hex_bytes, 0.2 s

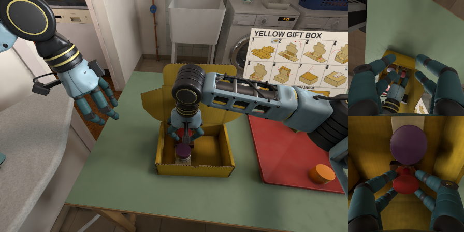R 35 428 320, 1 99 16, -100 0 4, 32, tips 19 -24 130, 19 24 131, -19 24 130, -19 -23 130. L -170 291 287, 26 97 0, -30 8 95, 35, tips 19 26 131, 19 -25 131, -19 -25 131, -19 25 131. Base. Head 2 47. Camera 491, 0 73 68, 100 0 0

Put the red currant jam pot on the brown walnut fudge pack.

800800800800800800AB17FE7C880680084180780083D8078007C4807800800800800800800AFF800800800800800800800800800800800800800800800800800
